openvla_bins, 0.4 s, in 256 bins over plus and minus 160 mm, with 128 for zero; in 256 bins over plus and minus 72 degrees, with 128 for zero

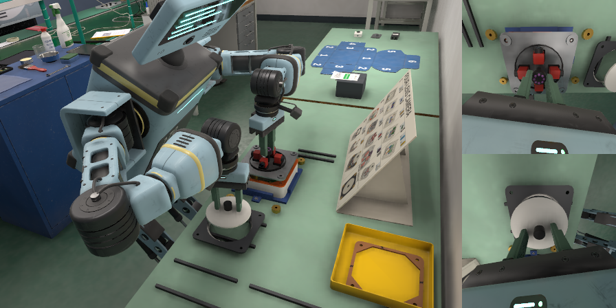R -7 130 927, 7 83 55, -97 -6 22, 46. L 108 -15 1074, 6 83 55, -62 46 -63, 27. Base. Camera 700, -7 -83 -55

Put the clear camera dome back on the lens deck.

128 128 128 128 128 128 106 128 134 132 128 128 128 1 128 128 128
